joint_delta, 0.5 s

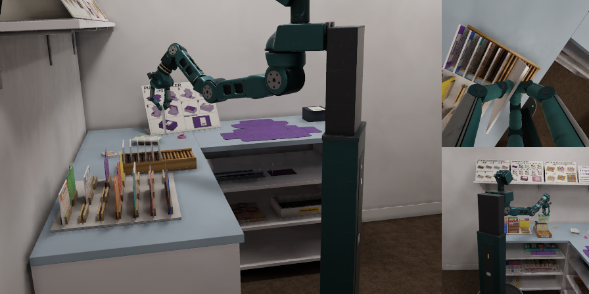R joints 24 73 56 28 -97 131, 670 -228 258, 9 -15 -99, -84 -54 1, 0, tips 0 -12 152, 5 3 151, -6 3 149. Torso joints 579. Base. Camera -312 1524 603, 37 -89 -26, -93 -37 -4

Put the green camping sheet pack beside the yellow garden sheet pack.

R503472510507516494526t500527483i471483473m526485477 B500500500
